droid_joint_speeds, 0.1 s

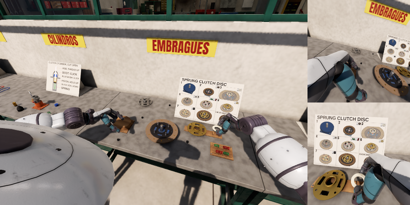R joints 81 68 -47 98 70 -51 50, 816 -408 63, 12 46 -88, 97 -25 0, 31, tips 23 23 137, 24 93 138, 9 55 81. L joints 82 73 -55 130 54 -43 90, 668 181 121, 14 -70 -71, -98 -19 0, 55, tips 21 -7 153, 21 -109 155, 9 -55 93. Torso joints 368. Base. Camera 113 -175 704, 80 20 -57, 23 -97 -2

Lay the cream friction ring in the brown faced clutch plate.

[0.12, -0.10, -0.03, 0.25, -0.03, -0.15, 0.07, 0.87, 0.000, 0.000, 0.000, 0.000, 0.000, 0.000, 0.000, 0.000, 0.000, 0.00, 0.00, 0.00, 0.00, 0.00, 0.00, 0.00, 0.54, 0.000, 0.000, 0.000, 0.000, 0.000, 0.000, 0.000, 0.000, 0.000, 0.000, 0.000, 0.000, 0.00]
